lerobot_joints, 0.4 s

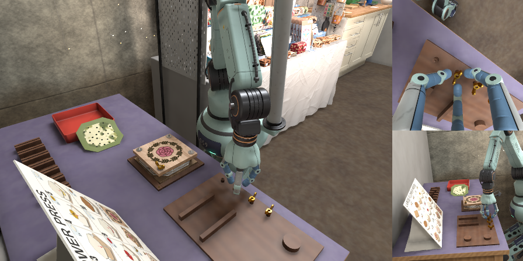R joints -53 16 115 -14 43 -32, 248 339 40, 1 0 -100, -8 100 0, 29, tips 0 -22 146, 20 11 147, -20 11 146. Torso joints 149. Base. Camera 690 650 560, -56 -62 -54, -75 66 1
{"j1.pos": -52.7, "j2.pos": 16.3, "j3.pos": 114.8, "j4.pos": -13.9, "j5.pos": 42.6, "j6.pos": -32.4, "grip.pos": 20, "thumb_x.pos": 0.0, "thumb_y.pos": -22.0, "thumb_z.pos": 146.3, "index_x.pos": 19.5, "index_y.pos": 11.4, "index_z.pos": 146.5, "middle_x.pos": -19.7, "middle_y.pos": 11.5, "middle_z.pos": 146.3, "t1.pos": 149.4, "forward.pos": 0.0, "left.pos": 0.0, "turn_left.pos": 0.0}

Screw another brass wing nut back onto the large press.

{"j1.pos": -52.4, "j2.pos": 17.5, "j3.pos": 114.9, "j4.pos": -14.2, "j5.pos": 41.3, "j6.pos": -31.6, "grip.pos": 8, "thumb_x.pos": 0.0, "thumb_y.pos": -13.6, "thumb_z.pos": 143.1, "index_x.pos": 9.0, "index_y.pos": 5.3, "index_z.pos": 141.9, "middle_x.pos": -9.3, "middle_y.pos": 5.5, "middle_z.pos": 141.7, "t1.pos": 149.5, "forward.pos": 0.0, "left.pos": -0.1, "turn_left.pos": 0.0}
